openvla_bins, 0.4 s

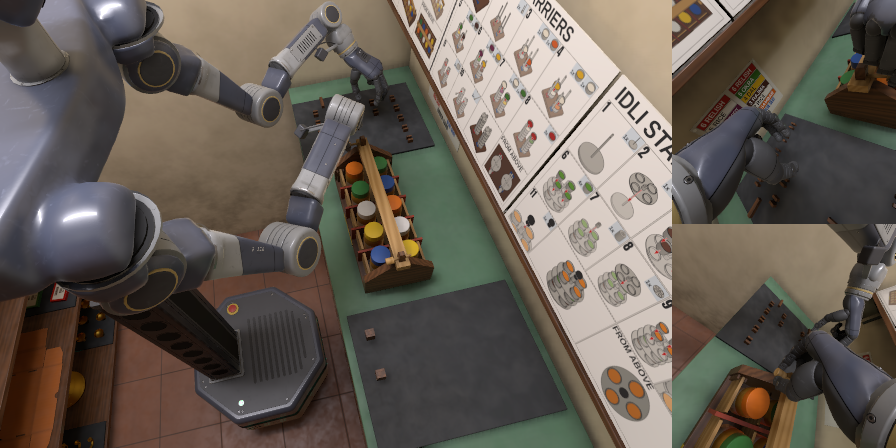R 28 -212 1062, 21 49 84, -17 -83 53, 3, tips 15 34 124, 16 58 125, 7 45 62, -10 43 56, -22 42 51. L 93 -364 1159, 11 62 78, -91 -26 33, 41, tips 15 -19 125, 24 -75 126, 6 -74 125, -10 -40 66, -22 -39 60. Base. Camera 944, -6 -52 -85

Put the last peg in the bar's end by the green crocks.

139 126 129 128 129 128 1 128 128 128 128 128 128 128 128 128 128 128 128 128 128 128 128 128 128 128 128 128 108 128 128 128 128 128 128 128 128 128 128 128 128 128 128 128 128 128 128
